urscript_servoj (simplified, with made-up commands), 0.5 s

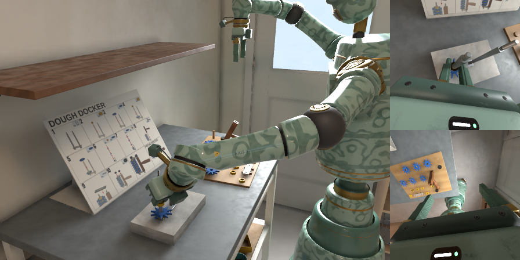R joints 134 23 -107 81 -95 116 -165, 495 -120 361, 0 0 -100, 0 -100 0, 110. L joints 68 76 -73 57 146 -65 130, 522 597 90, 55 -33 -77, -51 -86 0, 19. Torso joints 340. Base. Camera 179 1216 552, 34 -87 -36, -93 -36 -1
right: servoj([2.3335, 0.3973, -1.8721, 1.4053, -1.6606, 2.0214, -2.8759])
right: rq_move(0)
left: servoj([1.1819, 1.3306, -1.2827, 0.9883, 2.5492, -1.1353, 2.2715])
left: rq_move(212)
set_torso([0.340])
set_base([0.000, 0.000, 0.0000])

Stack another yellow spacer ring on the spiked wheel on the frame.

left: servoj([1.1388, 1.3049, -1.2817, 0.9561, 2.5620, -1.1007, 2.2196])
left: rq_move(189)
